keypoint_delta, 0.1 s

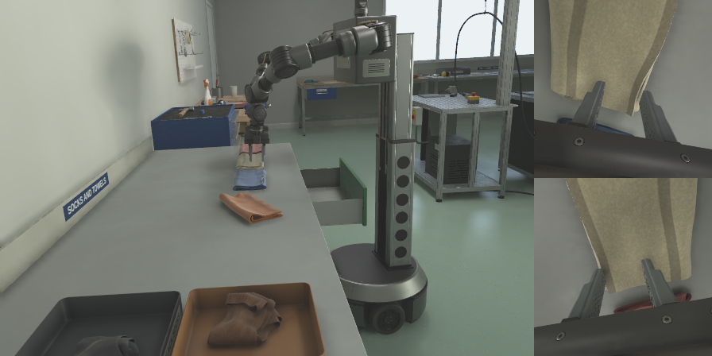R -72 459 2128, -5 100 0, -100 -5 -1, 46. L -69 458 1952, -5 100 0, 100 5 1, 44. Base. Camera 1321, -1 27 96, 100 5 0

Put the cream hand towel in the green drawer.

R500506500499500502499500502 L499507501 B500500500
